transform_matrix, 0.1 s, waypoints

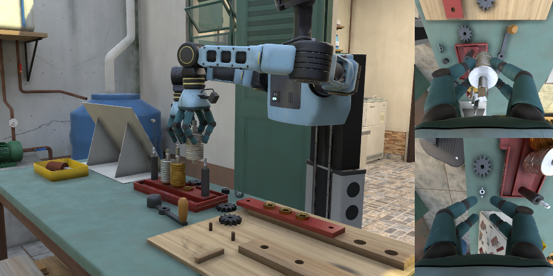R 448 -131 154, 0 0 -100, 91 42 0, 20, tips 19 -18 131, 19 18 131, -19 18 131, -19 -18 131. L 505 180 204, 0 1 -100, 94 34 0, 22, tips 20 17 129, 19 -21 130, -19 -23 130, -19 22 130. Base. Camera 829 1156 363, -34 -93 -15, -94 35 0
right matrix: -0.421 0.907 -0.001 0.448 0.907 0.421 0.000 -0.131 0.000 -0.001 -1.000 0.154; gripper: 0.020; thumb: 0.019 -0.018 0.131; index: 0.019 0.018 0.131; middle: -0.019 0.018 0.131; ring: -0.019 -0.018 0.131
left matrix: -0.344 0.939 -0.005 0.505 0.939 0.344 0.011 0.180 0.012 -0.001 -1.000 0.204; gripper: 0.022; thumb: 0.020 0.017 0.129; index: 0.019 -0.021 0.130; middle: -0.019 -0.023 0.130; ring: -0.019 0.022 0.130
base: 0.000 0.000 0.000

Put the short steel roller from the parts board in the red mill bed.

right matrix: -0.421 0.907 0.000 0.447 0.907 0.421 0.001 -0.131 0.001 0.001 -1.000 0.155; middle: -0.019 0.019 0.131
left matrix: -0.366 0.930 -0.001 0.497 0.930 0.366 0.000 0.120 0.001 -0.001 -1.000 0.179; gripper: 0.007; thumb: 0.018 -0.014 0.110; index: 0.019 0.027 0.094; middle: -0.018 0.025 0.095; ring: -0.019 -0.026 0.094
